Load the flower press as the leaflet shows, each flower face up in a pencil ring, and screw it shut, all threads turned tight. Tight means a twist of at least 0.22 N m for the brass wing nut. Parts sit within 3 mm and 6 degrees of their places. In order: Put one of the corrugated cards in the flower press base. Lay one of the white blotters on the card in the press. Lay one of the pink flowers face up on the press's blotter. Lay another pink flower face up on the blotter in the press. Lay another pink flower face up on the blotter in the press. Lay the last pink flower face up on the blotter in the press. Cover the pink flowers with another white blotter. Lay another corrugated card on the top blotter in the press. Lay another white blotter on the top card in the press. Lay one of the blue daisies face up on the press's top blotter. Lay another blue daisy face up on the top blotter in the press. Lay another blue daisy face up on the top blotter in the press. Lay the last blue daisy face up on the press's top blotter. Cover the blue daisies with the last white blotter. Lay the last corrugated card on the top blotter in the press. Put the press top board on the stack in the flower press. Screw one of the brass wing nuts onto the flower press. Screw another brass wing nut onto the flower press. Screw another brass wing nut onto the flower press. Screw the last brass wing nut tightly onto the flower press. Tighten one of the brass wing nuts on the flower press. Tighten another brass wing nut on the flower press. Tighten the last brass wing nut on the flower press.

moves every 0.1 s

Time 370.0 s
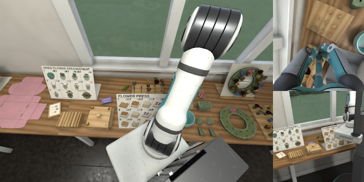C555 R573678394516593534437536431007t500491647i514495646m509513646r495510648l492499647e538540315

R437477511504485499500
R436479509503485500500
R435481508503485501500m493488492
R434483506503486501500
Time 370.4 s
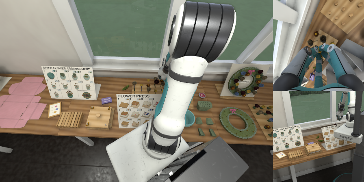C555 R546668399509590542454541421007t500492647i514496647m509513646r494509648l493499647e527535306

R434485504503486502500i487505492r509487490
R433486501502486502500l514504491
R433488499501486503500m493488493
R433490496501486503500r509486490
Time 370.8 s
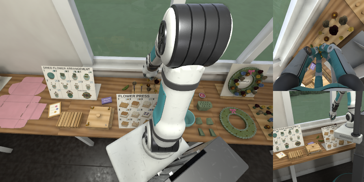C555 R517662400498589546471543415008t500491647i514496647m509513646r495510648l493499647e522534300

R433492493500487504500
R433493489499487504500
R433495486499488504500
R434498482498488504500
